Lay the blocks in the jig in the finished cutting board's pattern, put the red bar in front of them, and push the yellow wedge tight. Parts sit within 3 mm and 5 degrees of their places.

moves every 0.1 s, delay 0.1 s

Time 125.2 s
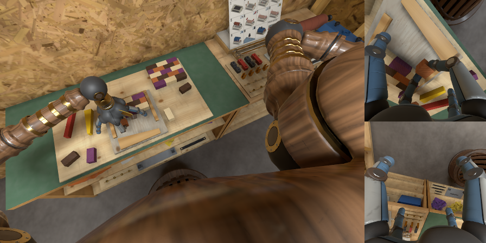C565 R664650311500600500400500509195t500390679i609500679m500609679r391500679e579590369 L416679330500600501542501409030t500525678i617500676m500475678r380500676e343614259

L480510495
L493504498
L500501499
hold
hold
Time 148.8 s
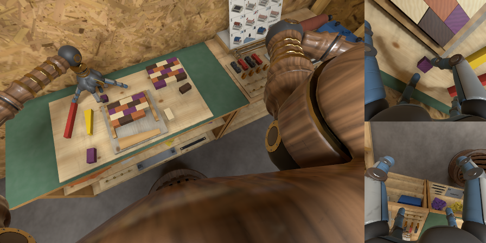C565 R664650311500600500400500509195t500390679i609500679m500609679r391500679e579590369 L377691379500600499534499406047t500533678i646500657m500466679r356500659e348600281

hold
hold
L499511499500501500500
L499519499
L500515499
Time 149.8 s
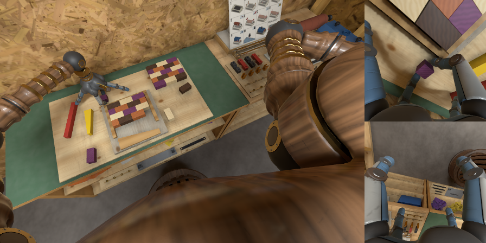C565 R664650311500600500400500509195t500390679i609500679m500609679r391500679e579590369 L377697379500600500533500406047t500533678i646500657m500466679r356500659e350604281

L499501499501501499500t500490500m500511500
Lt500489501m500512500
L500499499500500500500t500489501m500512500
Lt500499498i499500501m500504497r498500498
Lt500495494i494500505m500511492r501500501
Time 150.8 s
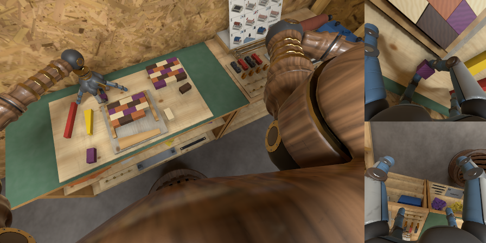C565 R664650311500600500400500509195t500390679i609500679m500609679r391500679e579590369 L377692379500600500533500405030t500526678i635500666m500475678r365500667e349602280

L531462485t500489494i492500505r504500502e495488501
L543475480500498500500i492500505r503500502e499496502
L550488477i492500505r506500503e504503504
L553496476499498499500i491500504m500515493e508508506
L553499476499498499500i492500504r504500502e510510508
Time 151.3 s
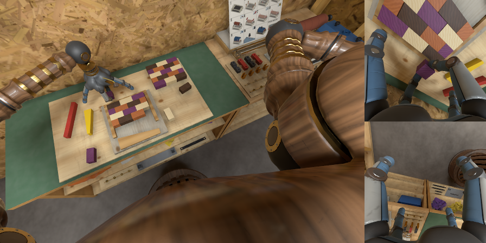C565 R664650311500600500400500509195t500390679i609500679m500609679r391500679e579590369 L397678371499600501535501406030t500525678i623500674m500475678r375500673e346597279

L553500476499498499500i494500503r505500502e512511510
L553499476500498499500e514510512
L553499476500497500500e516511514
L553500476r504500502e518512516
L553501476499498499500e521514516
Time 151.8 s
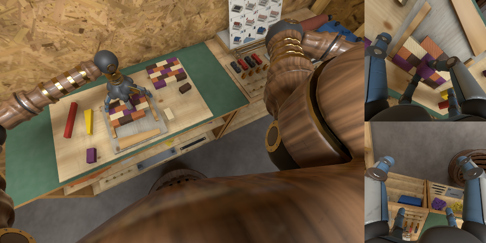C565 R664650311500600500400500509195t500390679i609500679m500609679r391500679e579590369 L427678358499600501540501408030t500525678i616500677m500475678r382500676e351602284

L551503477500498499500e522513516
L542509481e520513513
L530512486500499500500e517512509
L515509492e510508504
L504504496
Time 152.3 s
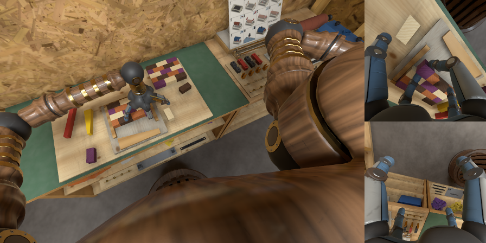C565 R664650311500600500400500509195t500390679i609500679m500609679r391500679e579590369 L449682349499600500543500410030t500525678i615500677m500475678r384500677e361610291

L499501499500500499500
L499499499
hold
hold
L498507499503500501500t500491495m500513493
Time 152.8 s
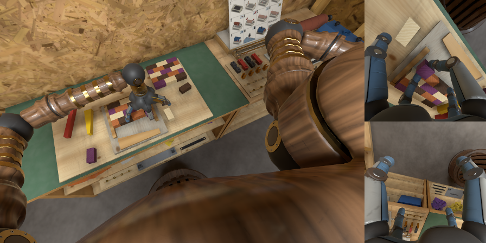C565 R664650311500600500400500509195t500390679i609500679m500609679r391500679e579590369 L449683349500600500543500410030t500525678i615500677m500475678r384500677e362610291

L497514499505500502500t500493496m500510495
L496514498t500494497m500508496
L495510497t500495498m500507497
L497509498t500496498i501500500m500506497r499500499
L499509498501500500500i502500499m500505498r498500499
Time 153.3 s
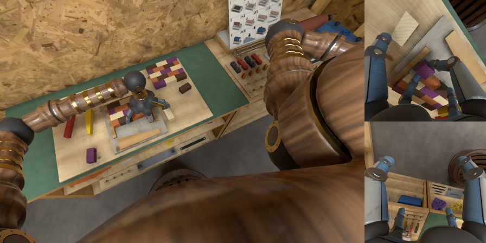C565 R664650311500600500400500509195t500390679i609500679m500609679r391500679e579590369 L448689349498600504543505410031t500526678i615500677m501475678r384500677e362613289

L500508498t500496498i504500498r496500498e502501502
L500507498i505500497m499504499r494500497
L500504499t500497499i506500497m499504498r494500497
Li506500497r494500497
Lr495500498
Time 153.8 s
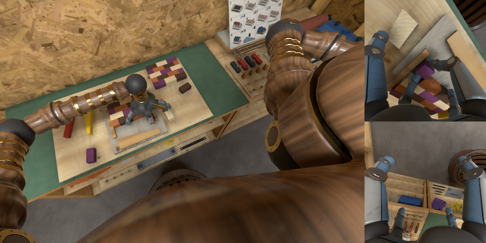C565 R664650311500600500400500509195t500390679i609500679m500609679r391500679e579590369 L448692349498600505543505410032t500526678i622500674m500474679r378500674e362614288

Li504500498r496500498
Lt500498499i502500499m500503499r499500499
L499498498501500501500t500499500i499500500m500501500r501500500
L499497496502500501500t500501500i498500501m500499500r502500501
L500496495504500502500t500501500m500499500
L501496495507500503500t500502500m500498500
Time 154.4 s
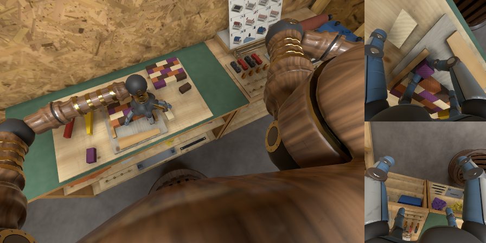C565 R664650311500600500400500509195t500390679i609500679m500609679r391500679e579590369 L448692348497600506543507410034t500526679i624500673m500473679r375500672e362614288

L501495495512500506500t500503500m500498500
L500494497516500508500t500505500i504500498m500495500r496500498
L498495503515500507500t500505500i513500492r488500492
L495498509512500505500i516500489m500496500r484500489e501495505
L492500516510500504500i514500489r485500489
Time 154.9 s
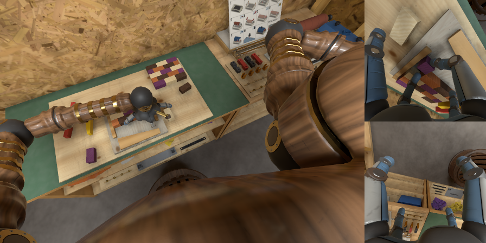C565 R664650311500600500400500509195t500390679i609500679m500609679r391500679e579590369 L448689349487595528541531414044t500532679i629500670m500468679r371500670e361614288

L492502519508500504500i510500492r490500492
L495501514505500502500r494500495
L497500506503500501500i504500497
L498499501
Lr499500499
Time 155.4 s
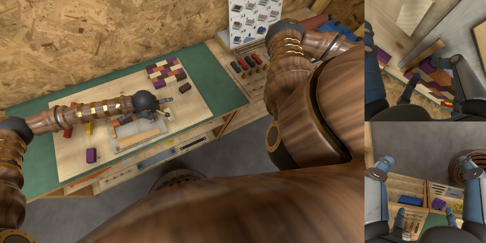C565 R664650311500600500400500509195t500390679i609500679m500609679r391500679e579590369 L445690357482590539539543418047t500534679i645500658m500466679r355500658e362612289

hold
hold
L501499495
L503496492
L501481492e498492503
L495467491500497498500e492488500
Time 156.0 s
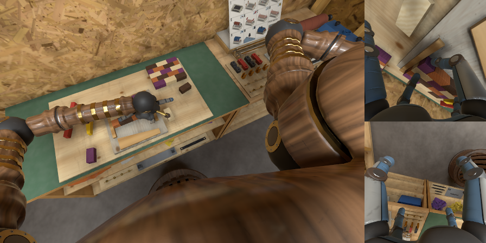C565 R664650311500600500400500509195t500390679i609500679m500609679r391500679e579590369 L445689355482590539539543419048t500534679i646500658m500466679r354500658e362613289

L479471481499489494500e479497479
L464483468499481490500e470509456
L456492461499477489500e467514441
L455497460499477489500e471514436
L457499461498477489500e476513435
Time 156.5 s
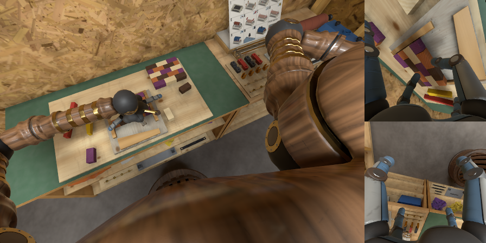C565 R664650311500600500400500509195t500390679i609500679m500609679r391500679e579590369 L432678343485593535562536430048t500534679i646500658m500466679r354500658e349613272

L459500462497477490500e481512435
L459500463497477491500e485509435
L458500462497477491500e490506434
L457500461497476492500e493504432
L457500461497476492500e497502433
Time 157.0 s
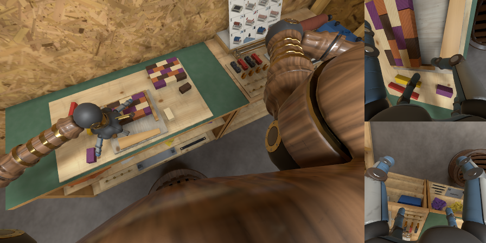C565 R664650312500600500400500509195t500390679i609500679m500609679r391500679e579590369 L410678322490596526591519463048t500534679i646500658m500466679r354500658e339619235

L456501461496476492500e502500434
L456502461496475492500e506499436
L458508462496476493500e510499440
L460516464495477494500e514501447
L471524473496483496500e514503463
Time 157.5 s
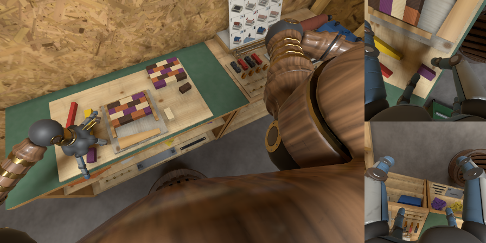C565 R664650312500600500400500509195t500390679i609500679m500609679r391500679e579590370 L387679302496598517600503507048t500534679i646500658m500466679r354500658e342619198

L484530485498491498500
L494523494
L498509498
L500501499
hold
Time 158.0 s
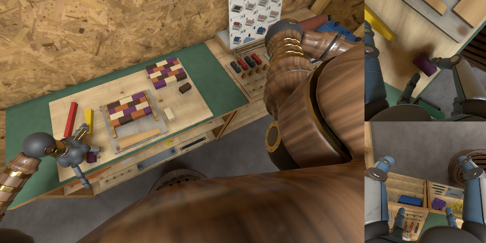C565 R664650312500600500400500509195t500390679i609500679m500609679r391500679e579590370 L378691294497599513597499524048t500534679i646500658m500466679r354500658e347621186

hold
L500510500
L499518500
L499514500
L500506500
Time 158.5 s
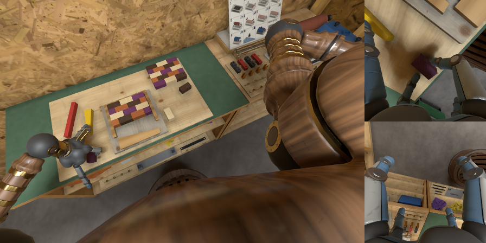C565 R664650312500600500400500509195t500390679i609500679m500609679r391500679e579590370 L378695294497599513597500524048t500534679i646500658m500466679r354500658e348622186

hold
hold
hold
L500500498t500495500m500506500
L500501498t500489500m500512500
Lt500489500m500513499
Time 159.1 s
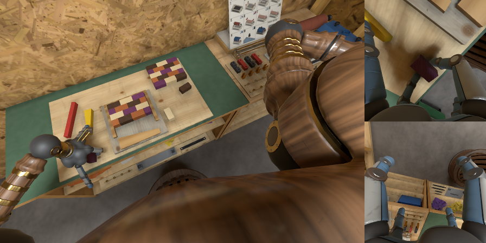C565 R664650312500600500400500509195t500390679i609500679m500609679r391500679e579590370 L379697294497599513597500524045t500532679i646500658m500467679r354500658e349623186

Lt500491500m500509499
Lt500499498i499500501m500505496r501500501
Lt500495495i496500504m500512492r505500504
Lt500491493i491500507m500518489r508500506
L499497499t500489494i491500507m500515492r508500506
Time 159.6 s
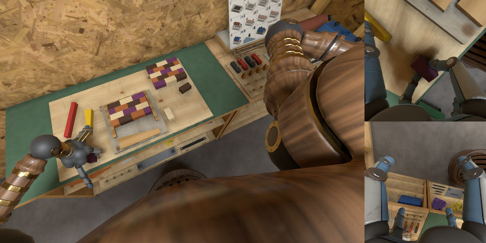C565 R664650312500600500400500509195t500390679i609500679m500609679r391500679e579590370 L379697294497599513597500524032t500526679i645500659m500475679r356500659e349623186

L500482499t500488494i492500506r508500506
L502466501500502500500i492500506r508500505e489489508
L511460508499511501500i492500505r508500505e480484524
L520463516498521502500i492500505r508500505e475483541
L528475522497529501500i492500505r506500504e476484553
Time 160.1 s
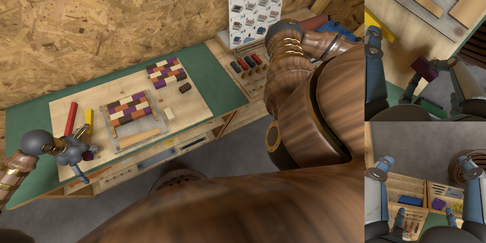C565 R664650312500600500400500509195t500390679i609500679m500609679r391500679e579590370 L380685296497599513599500517030t500526678i631500669m500476678r369500668e344619190

L532487525497533501500i492500505r506500504e480486558
L533495525497534501500i493500504r506500504e484487559
L533498524498534500500i496500502r507500504e490488558
L533499525499534500500r507500504e494489557
L532499525499533500500t500488494i498500501r506500503e498489557
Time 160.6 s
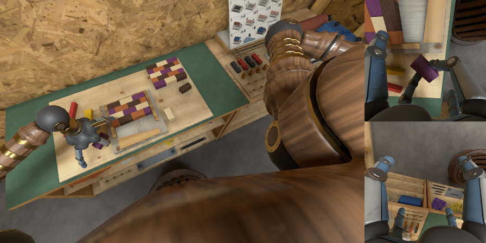C565 R664650312500600500400500509195t500390679i609500679m500609679r391500679e579590369 L397678309501600507591502458030t500526678i620500675m500476678r378500674e334611220

L532501525499533499500e501489555
L531503524499533498500e505490551
L526508520500527499500e507495541
L519512514500519499500e507499528
L509510506500510499500e504501513
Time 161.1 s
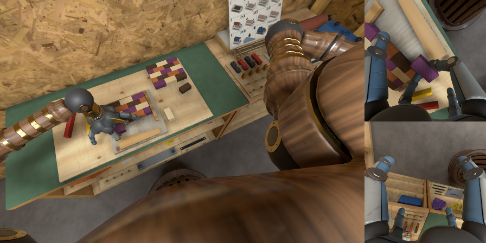C565 R664650312500600500400500509195t500390679i609500679m500609679r391500679e579590369 L414680322505600503551500414030t500526678i619500676m501476678r384500677e335606248

hold
L499500498
hold
hold
hold
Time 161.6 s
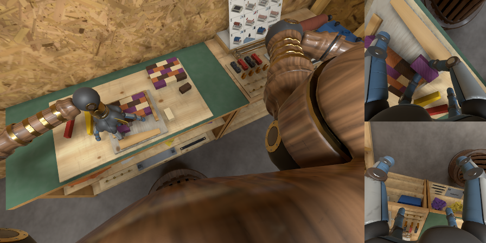C565 R664650312500600500400500509195t500390679i609500679m500609679r391500679e579590369 L417683324506600502543500410030t500526678i619500676m501476678r384500677e336606252

L497511499502503500500t500491496i499500500m499511496
L494522498504505501500t500492496m499508497
L494522498t500494497i499500500m499507497
L496515498501501500500t500495498i498500501m500507497
L497509498t500496498i499500500m501506497r499500500
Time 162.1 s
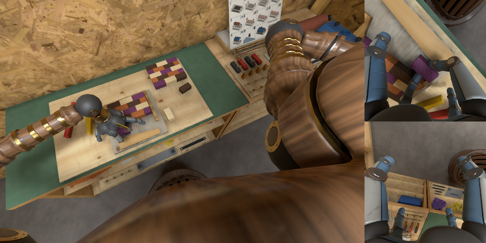C565 R664650312500600500400500509195t500390679i609500679m500609679r391500679e579590369 L415691324505600505539503408031t500525678i617500676m500474679r384500677e337608249

L497504497i502500499r497500499
L497502497t500497499i504500498m499505498r496500498
Li506500497r495500497
Lt500498499i506500497r495500497
Li505500497r495500497
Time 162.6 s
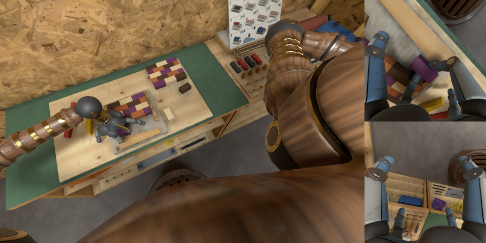C565 R664650312500600500400500509195t500390679i609500679m500609679r391500679e579590369 L414692324505600505538503408032t500524677i621500675m501473679r379500675e336609247

Lt500499500m499504499r497500499
L498500497501497501500i499500501m500501499r501500501
L499499495502495502500t500501500i497500502m500499500r503500502
L501498494505496503500t500502500
L502496495507498504500t500503500m500499499e499500496
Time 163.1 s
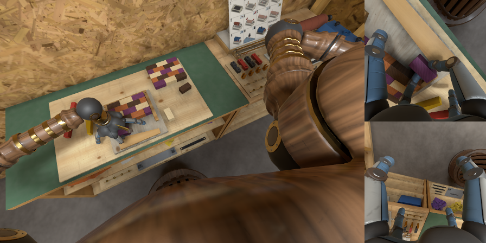C565 R664650312500600500400500509195t500390679i609500679m500609679r391500679e579590369 L414692323503600508543506410034t500524677i623500674m501471680r377500674e337610246

L504495496511500507500t500503500m500498499e500500499
L505495499513500509500t500506500i504500498m500494499r496500498e501504500
L503496505513499508500t500506501i514500492m499495500r486500491e504506504
L498498511511499508500i516500489m499497500r484500490
L493500516509500507500t500502501i513500491r485500489
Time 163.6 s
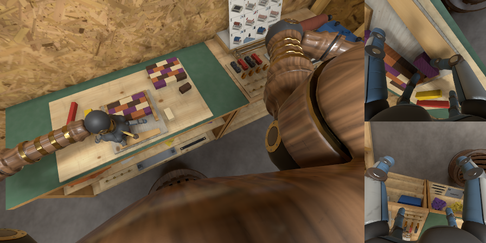C565 R664650312500600500400500509195t500390679i609500679m500609679r391500679e579590370 L415690325490596528542529414047t500532678i631500670m501466679r370500670e337611245

L490502518507500506500t500501501i510500492r489500491
L491502513505500503500t500501501i508500493m500501500r493500494
L495501506i506500495r495500496
L497499501501500501500r497500498
L499499499
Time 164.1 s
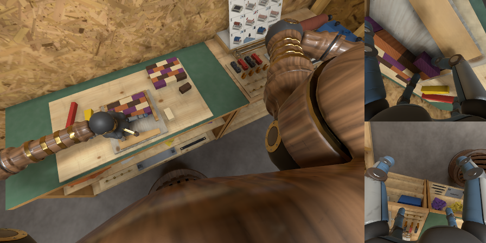C565 R664650312500600500400500509195t500390679i609500679m500609679r391500679e579590369 L412690332483592536539540417048t500534679i645500658m500466679r355500658e338612247

hold
Lt500499499
hold
L501499495r499500499
L504495492
L506479494499502500500e498491508
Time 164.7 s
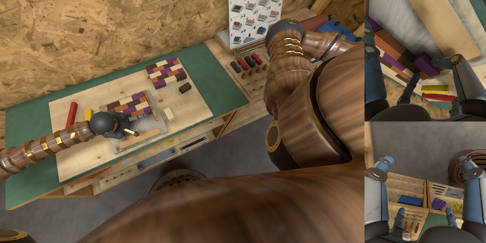C565 R664650312500600500400500509195t500390679i609500679m500609679r391500679e579590369 L412690331483592536539540417048t500534679i646500658m500466679r355500659e338612248

L510466501497506501500r498500498e498486519
L527470510493518504500e513504532
L543483517488530507500e530523544
L552493520486535507500e534512559
L553498520486536506500
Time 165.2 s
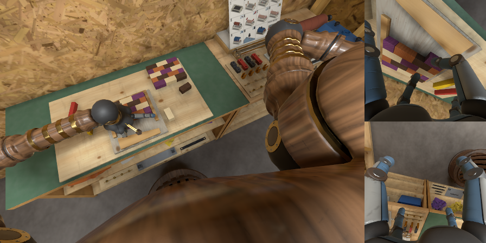C565 R664650312500600500400500509195t500390679i609500679m500609679r391500679e579590370 L424678334486594530514532406048t500534679i646500658m500467679r356500659e344614260

L553499520487537505500
L553499519488537503500
L552499519489537501500e536479554
L551501519489537499500e538480549
L551506519490537498500e541486542
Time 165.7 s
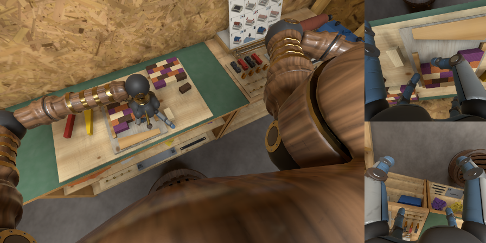C565 R664650311500600500400500509195t500390679i609500679m500609679r391500679e579590369 L453678345493599513447507416048t500534679i646500658m500467679r356500659e362605294

L549514518491535497500e543496534
L535525513494526497500e534512517
L518532507497514498500
L505523501500505498500
L500509499
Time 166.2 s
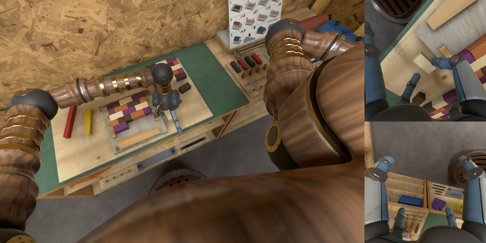C565 R663650311500600500400500509195t500390679i609500679m500609679r391500679e578590369 L474688352499600499411499455048t500534679i646500658m500467679r356500659e381605309

hold
hold
L499500499500500500500
hold
L499499499
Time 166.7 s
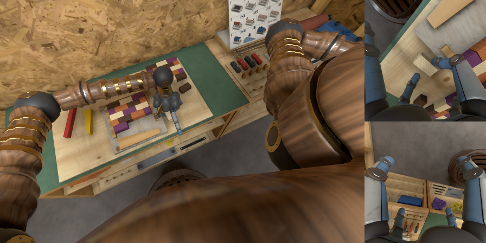C565 R664650311500600500400500509195t500390679i609500679m500609679r391500679e579590369 L475691353500600500410500456048t500534679i646500658m500467679r356500659e381607309

hold
hold
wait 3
L499509498500499500500
L499518498
L500515498501499500500
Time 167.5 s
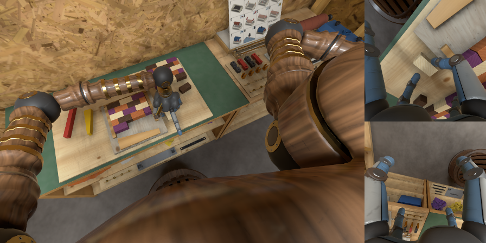C565 R664650311500600500400500509195t500390679i609500679m500609679r391500679e578590369 L475692353500600500411500455048t500534679i646500658m500467679r356500659e381608308

L500506498
hold
hold
hold
L499501499t500495500m500506500r498500498
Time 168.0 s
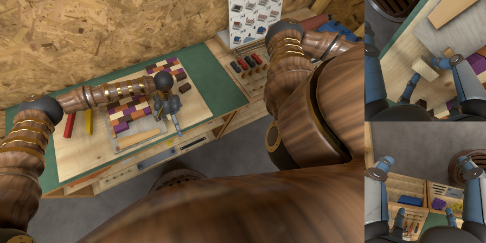C565 R664650311500600500400500509195t500390679i609500679m500609679r391500679e578590369 L475696353500600501411500454048t500534679i646500658m500467679r356500659e382610307

L499502499t500489500m500511500
Lt500489500m500512500
Lt500489500m500511499
Lt500498498m500505496r498500498
Lt500494495i496500503m500512492r501500501
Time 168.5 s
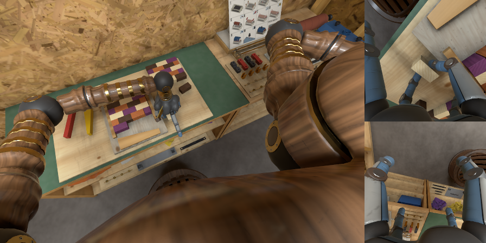C565 R664650311500600500400500509195t500390679i609500679m500609679r391500679e578590369 L475697353500600501411500454031t500525681i646500658m500474681r357500660e382610307

Lt500490492i492500507m500519488r505500504
L500496499i492500506m500516491r508500506
L499480498t500488494i492500506m500516492r509500507
L497463497500497500500i492500506r508500506e493483505
L487457492500486500500i492500505r508500505e484485498
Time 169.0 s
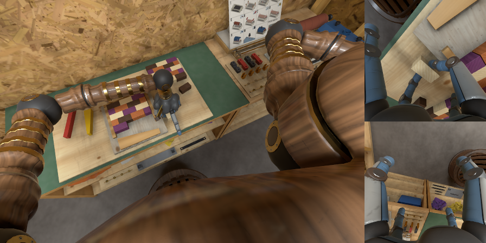C565 R664650311500600500400500509195t500390679i609500679m500609679r391500679e578590369 L474691352500600501411500454030t500526678i636500666m500476678r366500667e381609307

L475462487499474500500i492500505r504500502e476495487
L467476483499467500500i492500505r503500502e473506478
L464489481499464500500i492500505r506500503e473513472
L463496481500462500500i492500504e474516468
L464499481500462500500
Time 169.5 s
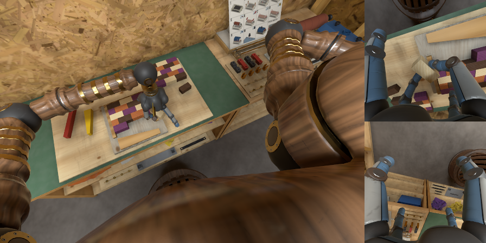C565 R664650311500600500400500509195t500390679i609500679m500609679r391500679e579590369 L460678345500600500448501415030t500525678i623500674m500475678r375500673e368608299

L465500481499463500500i497500501r504500502
L464500481499463501500i496500502r505500502
L464501481499463501500e483517463
L465503481499464501500e481506467
L471509484500470501500t500488494r502500501e481497475
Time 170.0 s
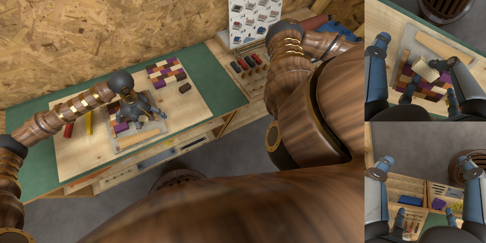C565 R664650311500600500400500509195t500390679i609500679m500609679r391500679e579590369 L441678335501600500517500401030t500525678i616500677m500475678r383500676e356619277

L478513489500478501500e487500480
L488510493499488500500
hold
L500500499
hold
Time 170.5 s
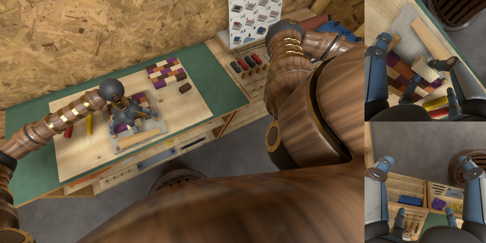C565 R664650312500600500400500509195t500390679i609500679m500609679r391500679e579590369 L433683331500600500543500410030t500525678i616500677m500475678r384500677e351620267

hold
hold
L500511499503500502500t500490496m500513495
L500522499506500503500t500492497m500510496
L500522499t500494497m500509496
L498516499t500495497m500508496
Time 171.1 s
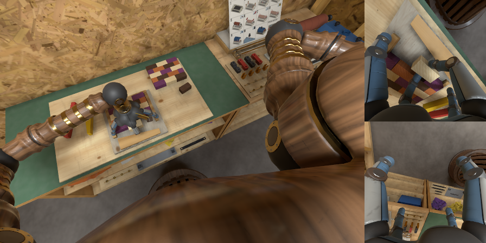C565 R664650311500600500400500509195t500390679i609500679m500609679r391500679e579590369 L433688332498600504543504410031t500525678i616500677m500475679r384500677e352621266

L496509499i501500499r499500499
L495503498t500495498i503500498m500506497r497500498
L496500497t500496498i505500497r495500498
L498500497i506500497r494500497
Li506500497m498505498r494500497
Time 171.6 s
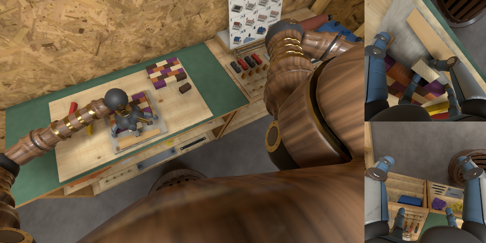C565 R664650311500600500400500509195t500390679i609500679m500609679r391500679e579590369 L432692331498600505543505410032t500526678i618500676m501474679r382500676e351623263

L499500499i505500498r495500497
Li504500498r496500498
Li503500498r497500498
Lt500497499m498504499r498500499
L500498498501500500500t500499500i499500500m500501500r501500500
L501497497502500501500t500501500i499500501m500499500r502500501
